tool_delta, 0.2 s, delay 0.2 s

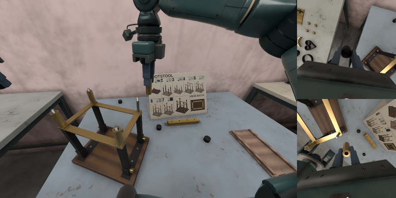R 1 142 324, 0 100 0, 41 0 91, 21. L -511 144 312, -21 93 31, 97 16 20, 31. Base. Head -10 34. Camera 501, 0 56 83, 100 0 0

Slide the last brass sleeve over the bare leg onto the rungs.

R533472497500501522479 L500500500500500500471 E501500
